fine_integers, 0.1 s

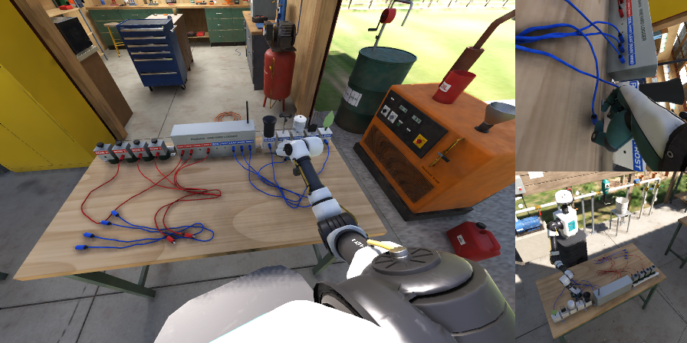R 598 -395 26, 36 -37 -86, 72 69 0, 10, tips 18 29 106, 17 65 108, 6 43 74, -10 40 66, -21 39 60. Base. Head -22 48. Camera 71 -34 635, 61 -25 -75, -37 -93 0
59806,-39483,2611,10306,24149,-2866,986,1761,2926,10637,1749,6488,10769,625,4335,7425,-984,4025,6589,-2091,3901,5978,0,0,0,-3829,8383

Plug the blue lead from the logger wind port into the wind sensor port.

60240,-39833,988,10240,24254,-2829,945,1718,2857,10621,1756,6420,10768,619,4345,7490,-1022,4031,6644,-2058,3901,5986,-15,26,-1,-3826,8382
